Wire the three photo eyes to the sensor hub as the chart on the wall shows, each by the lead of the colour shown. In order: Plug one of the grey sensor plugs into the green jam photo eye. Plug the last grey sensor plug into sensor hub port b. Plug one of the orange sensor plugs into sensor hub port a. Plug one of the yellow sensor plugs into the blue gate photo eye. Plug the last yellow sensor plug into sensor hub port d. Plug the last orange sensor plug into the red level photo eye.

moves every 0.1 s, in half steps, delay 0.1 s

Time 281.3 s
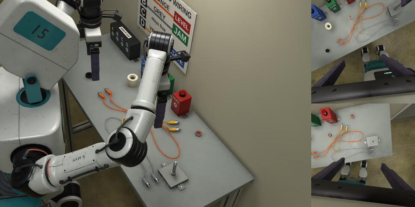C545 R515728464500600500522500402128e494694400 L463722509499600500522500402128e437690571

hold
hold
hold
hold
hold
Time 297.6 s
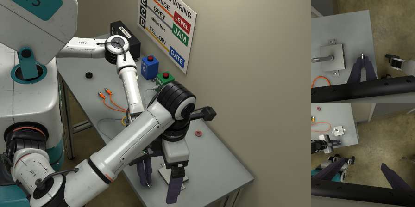C545 R519704386500600500522500402128e465671347 L513803445514597478416500446014e481718529

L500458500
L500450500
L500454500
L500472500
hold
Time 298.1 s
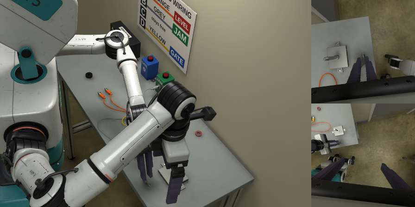C545 R519704386500600500522500402128e465671347 L513793445514597478416500446014e481712530

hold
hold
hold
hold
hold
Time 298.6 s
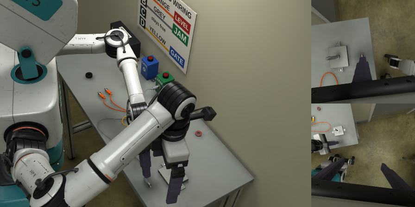C545 R519704386500600500522500402128e465671347 L513792445514597478416500446000e481712530

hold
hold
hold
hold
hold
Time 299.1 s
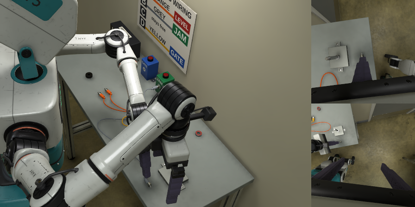C545 R519704386500600500522500402128e465671347 L513792445514597478416500446000e481712530

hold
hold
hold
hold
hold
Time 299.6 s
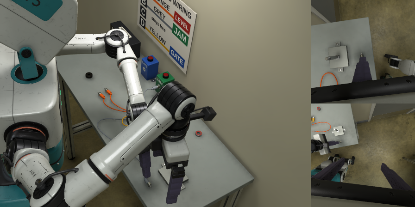C545 R519704386500600500522500402128e465671347 L513792445514597478416500446000e481712530

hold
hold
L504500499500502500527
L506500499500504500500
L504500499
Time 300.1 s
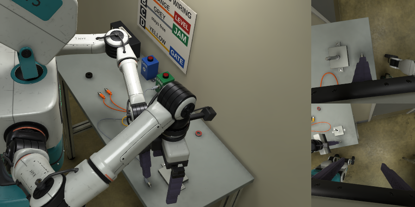C545 R519704386500600500522500402128e465671347 L514792445514597478415500447000e481712530

L502500500
hold
hold
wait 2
L502526500500502500500
L504550499
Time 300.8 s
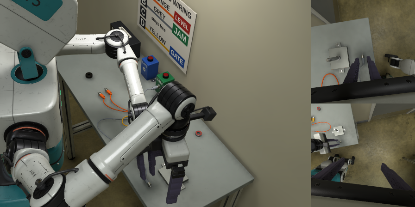C545 R519704386500600500522500402128e465671347 L514793445514597478415500448027e481712530

L502552500498502500500
L500542502
L500524502
hold
hold
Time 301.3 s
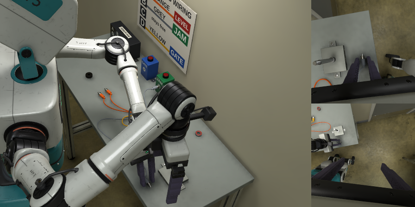C545 R519704386500600500522500402128e465671347 L515803445513596477414500449027e481719529

hold
L500500500500500500473
hold
hold
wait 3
L500488500
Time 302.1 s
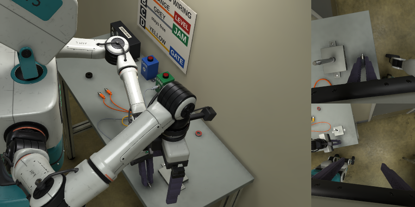C545 R519704386500600500522500402128e465671347 L515803445513596477414500449014e481719529

L500466500
L500452500
L500450500
L500462500
L500482500
